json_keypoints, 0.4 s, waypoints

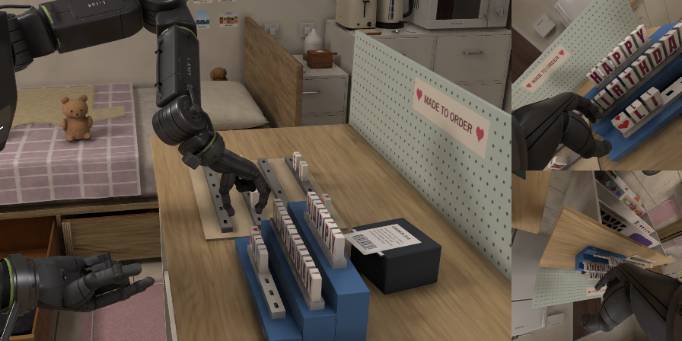R 453 -297 225, 94 23 25, 2 70 -71, 29, tips 12 11 104, 12 68 105, 5 37 62, -9 34 56, -18 33 50. L 523 140 107, 8 1 -100, -95 -30 -8, 37, tips 12 -15 105, 20 -64 105, 5 -66 105, -8 -34 55, -18 -33 50. Base. Camera 650 -930 627, -9 92 -38, 99 10 1
{"right": {"points": [340.2, -324.0, 195.0, 452.6, -314.1, 242.6, 453.6, -279.7, 208.0], "thumb": [12.3, 10.8, 104.3], "index": [12.5, 67.8, 105.4], "middle": [5.3, 36.8, 62.4], "ring": [-8.5, 33.9, 55.5], "little": [-18.3, 32.8, 50.2]}, "left": {"points": [513.4, 138.9, 226.9, 496.1, 131.2, 105.0, 550.2, 148.1, 109.5], "thumb": [12.2, -15.2, 104.7], "index": [20.5, -63.5, 105.1], "middle": [5.1, -65.7, 104.9], "ring": [-8.1, -34.0, 55.4], "little": [-18.3, -32.9, 49.9]}, "base": [0.0, 0.0, 0.000]}

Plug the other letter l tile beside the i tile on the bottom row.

{"right": {"points": [340.3, -324.0, 194.9, 452.7, -314.3, 242.6, 453.8, -279.7, 207.8], "thumb": [12.4, 10.8, 104.3], "index": [12.5, 67.9, 105.4], "middle": [5.3, 36.9, 61.7], "ring": [-8.6, 34.0, 55.1], "little": [-18.2, 32.8, 50.2]}, "left": {"points": [500.4, 247.0, 225.2, 486.5, 241.5, 102.9, 539.9, 257.6, 109.0], "thumb": [12.3, -15.3, 104.8], "index": [20.5, -63.7, 105.1], "middle": [4.9, -64.5, 104.9], "ring": [-8.2, -34.7, 55.1], "little": [-18.1, -32.9, 50.0]}, "base": [-0.1, 0.1, 0.000]}
